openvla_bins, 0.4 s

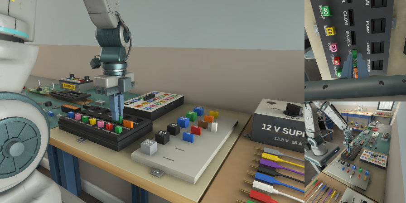R -101 40 605, 0 96 29, 56 -24 79, 8. Base. Camera 275, 0 -96 -29

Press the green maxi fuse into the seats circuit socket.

128 130 129 128 128 128 0 128 128 128
